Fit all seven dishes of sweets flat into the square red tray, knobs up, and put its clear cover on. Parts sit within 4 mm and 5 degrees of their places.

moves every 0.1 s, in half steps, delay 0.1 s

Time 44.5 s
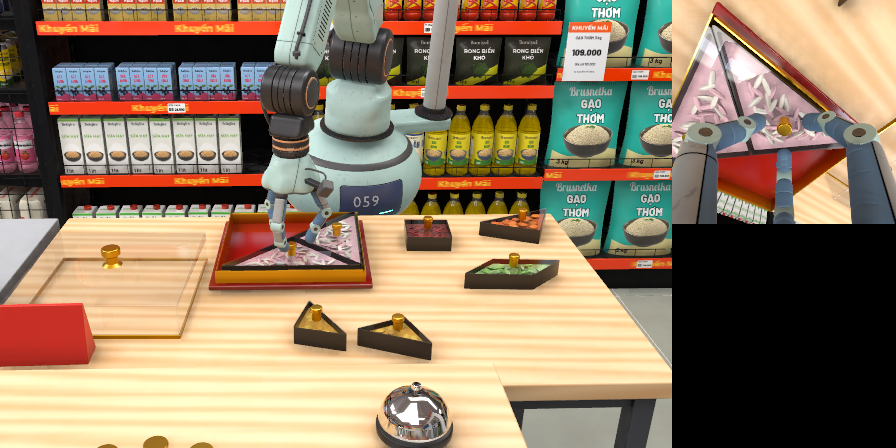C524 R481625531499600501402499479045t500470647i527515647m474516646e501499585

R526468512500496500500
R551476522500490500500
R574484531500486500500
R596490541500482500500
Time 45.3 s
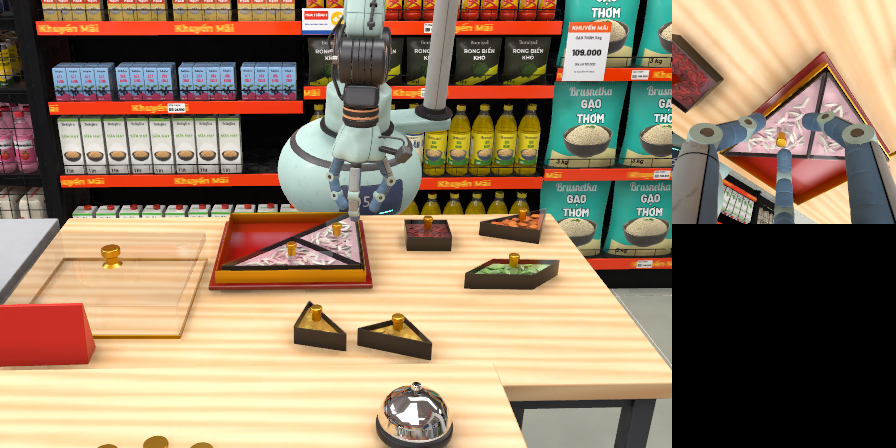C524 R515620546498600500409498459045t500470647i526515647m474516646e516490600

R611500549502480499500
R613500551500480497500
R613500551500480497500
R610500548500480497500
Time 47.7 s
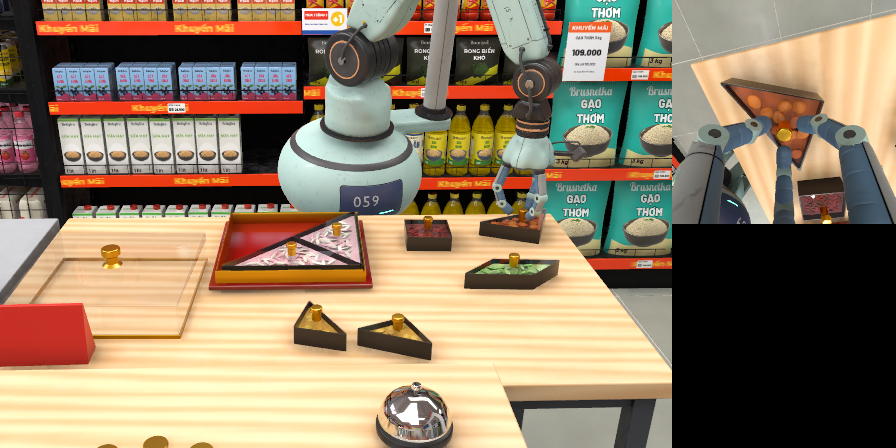C524 R590636578500600500438500422029t500478647i519511647m479512647e551499602

R500506500t500505500i495497500m505497500
R500502500t500505500i495497500m505497500
Rt500505500i495497500m505497500
Rt500505500i494497500m505497500
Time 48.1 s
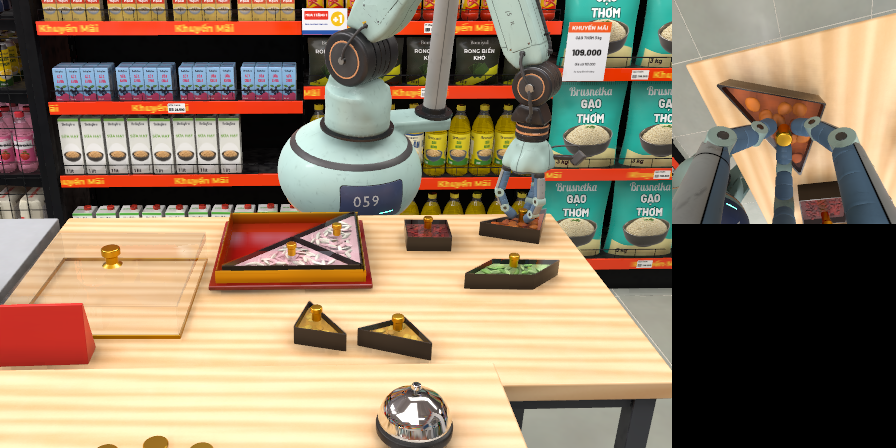C524 R590636578500600500438500422017t500484647i513508647m485509647e552499602

Rt500505500i494497500m505497500
Rt500501499i498499499m505497499
Rt500504498i494496496m506497497
Rt500510495i487492492m513493492
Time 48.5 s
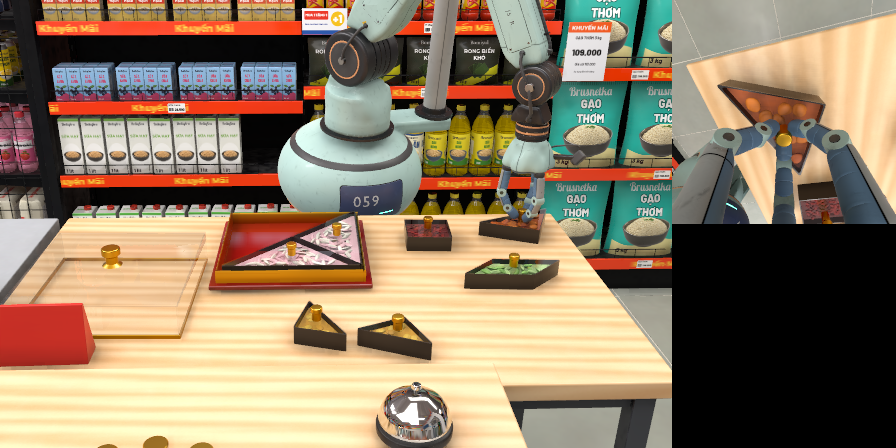C524 R590636578500600500438500422011t500486647i511506647m488507647e552499602

Rt500515492i480489487m518490488
Rt500515492i480489487m518489488
R500498500t500510495i486492491m512493492
R500488500i486492492
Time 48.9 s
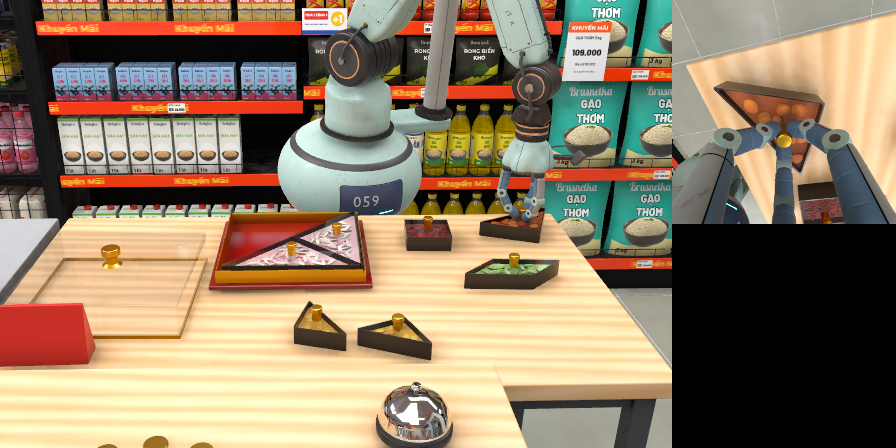C524 R590636578500600500438500422009t500488646i510506647m489506646e552499602

R500474500
R500452500
R497434500
R488432495501506502500t500511494i485491490m515491491
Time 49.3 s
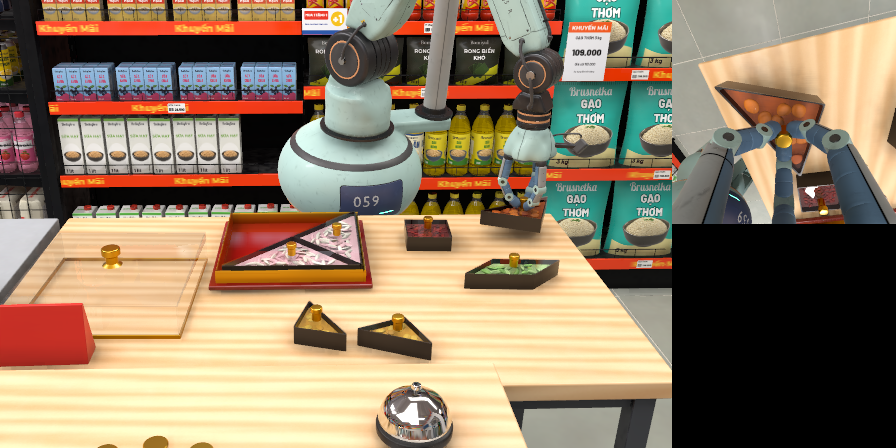C524 R589625578500600500438500422009t500488646i510506647m489506646e546494606

R474444491501516502500t500513494i483490489m517490490
R447460482500534500500t500514492i481489487m518489488
R422472477500550500500t500514493
R400482473500562500500
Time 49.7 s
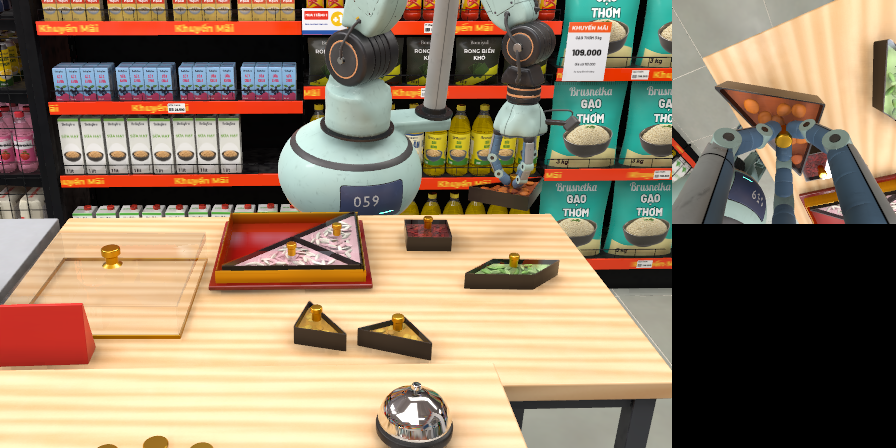C524 R579617575500600500421500438008t500488646i510506646m489506646e535488611

R387490470501570502500
R382496470501572502500
R380500474500572503500
R378500478500574503500
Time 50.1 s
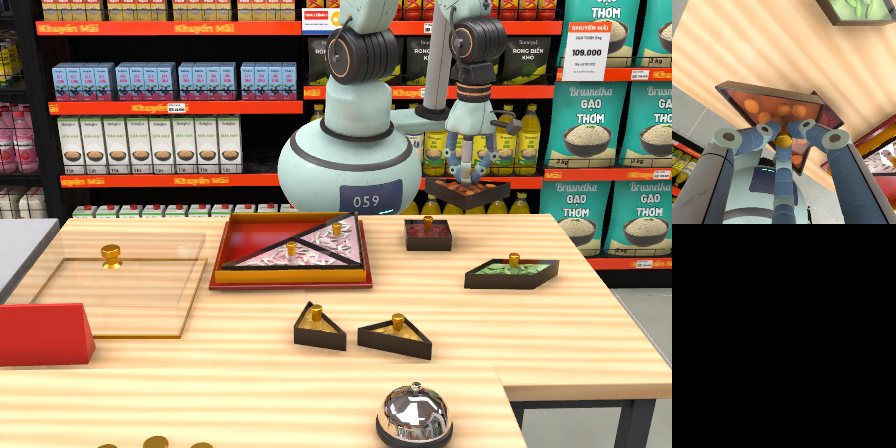C524 R553616569501600501401501487008t500488646i510506646m489506646e524485614

R381500481498574501500
R378500484500574503500
R376500488500574503500
R377500490500574503500
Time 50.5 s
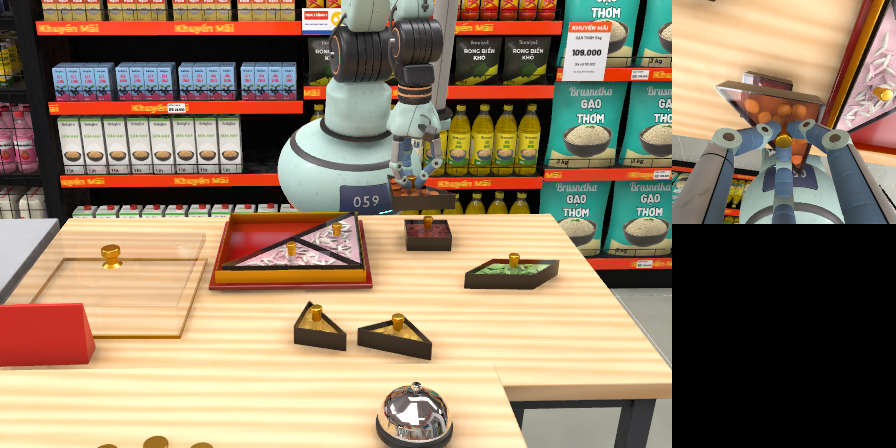C524 R527616565501600500409501541008t500488646i510506646m489506646e517484616

R376500494500574503500
R375500496500574503500
R377500501501572504500
R376500504501572504500
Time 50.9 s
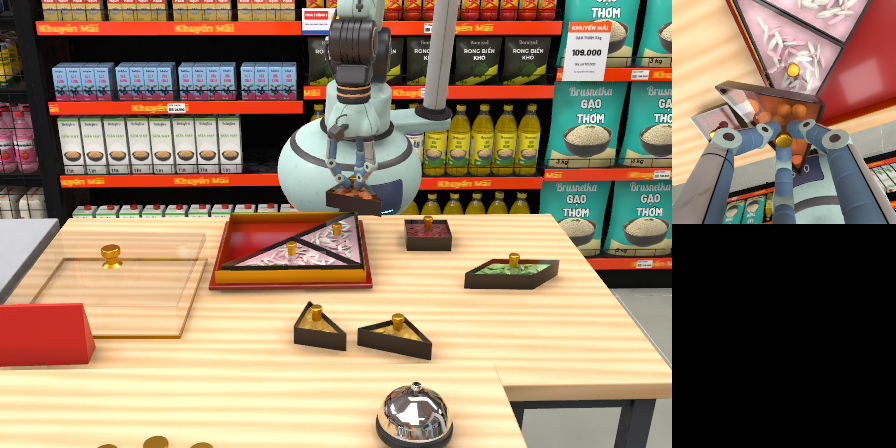C524 R497616565501600500450500587008t500488646i510506646m489506646e512484615

R378500505500574503500
R377502511500574503500
R379502512501572502500
R388506514501566502500
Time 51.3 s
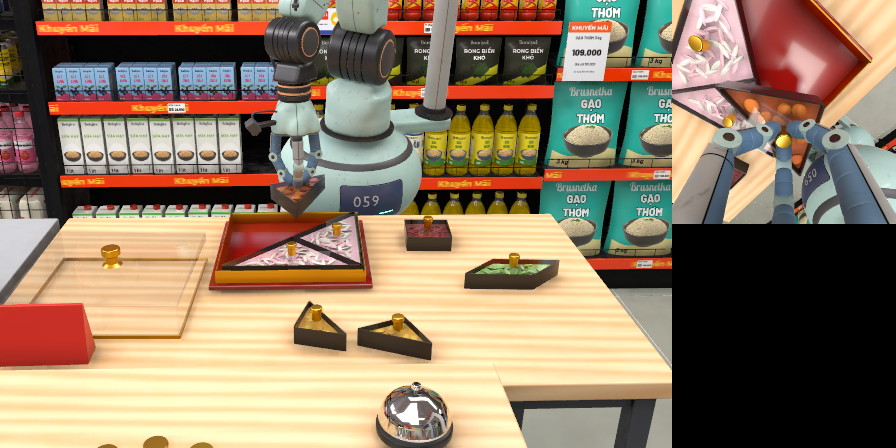C524 R471616567502600500502500600008t500488646i510506646m489506646e504485611

R404510514501558504500
R433520511501540504500
R458528507501524502500
R481530503501512502500
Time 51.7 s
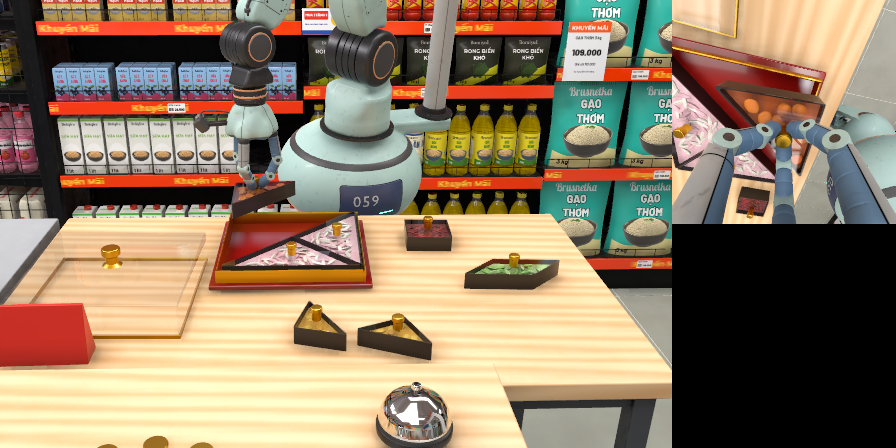C524 R459620569501600500528500596008t500488646i510506646m489506646e495488606

R496528501
R500516500
hold
R500500500
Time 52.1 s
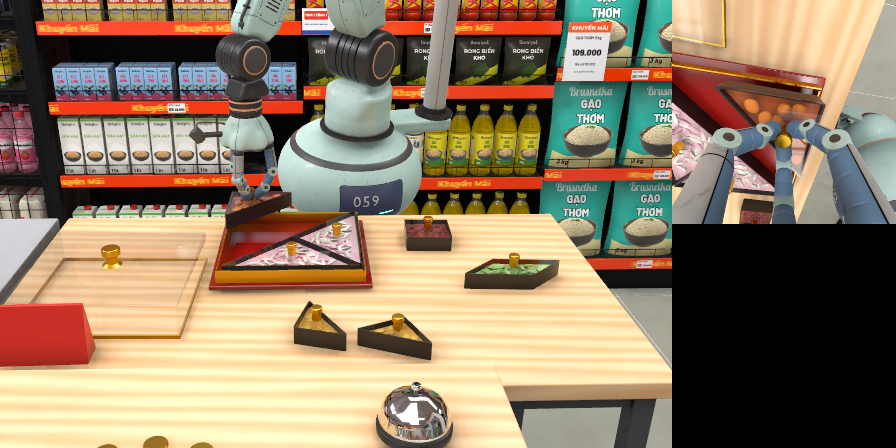C524 R458624569500600501529499596008t500488646i510506646m489506646e493490603

hold
Ri482489488m519490488
R500500500500498500500
R500502500501496502500
R500508500
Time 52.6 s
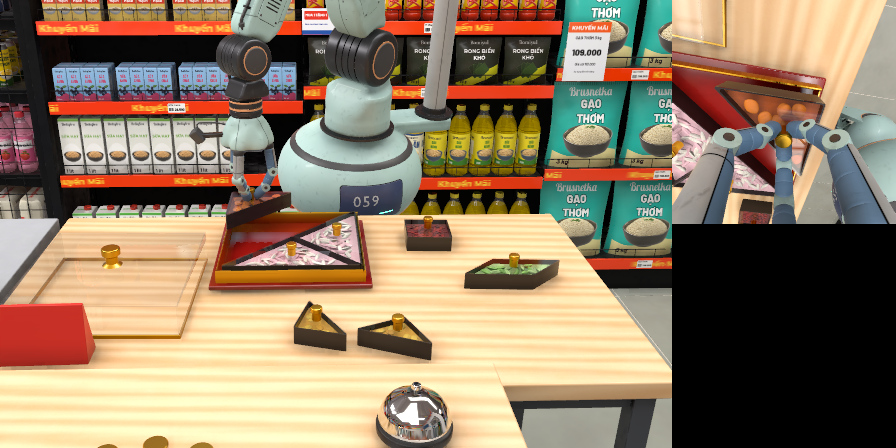C524 R458624569499600501528499596008t500488646i510506646m489506646e493490603

R500510500
R498510501
R498510501
R500512500
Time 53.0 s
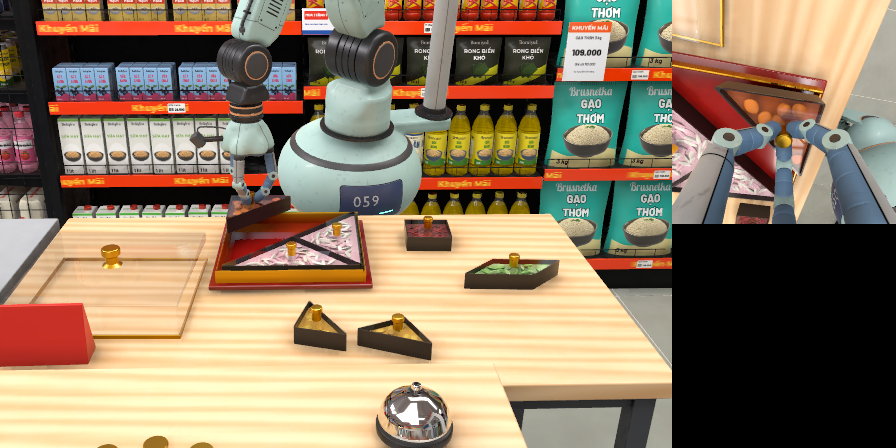C524 R458627569499600501528499596008t500488646i510506646m489506646e492491601

R500512500
R500510500
R500510500
R500510500
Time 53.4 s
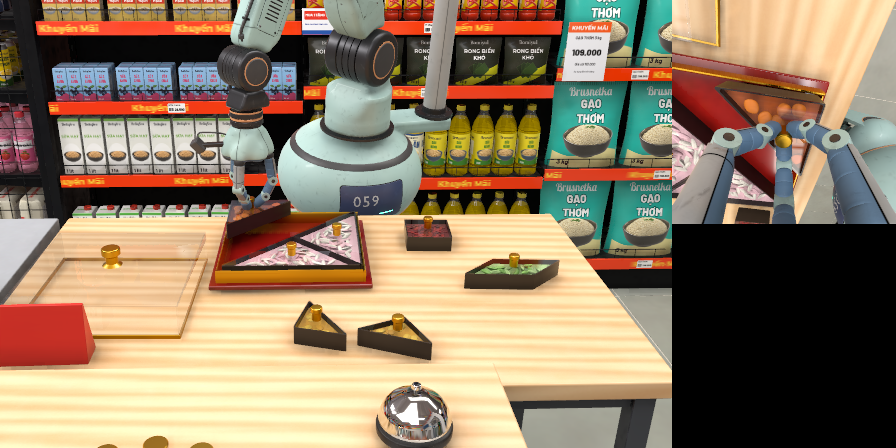C524 R458629569499600501528499596008t500488646i510506646m489506646e491492599

R500510500
R500510500
R500510500
R500510500
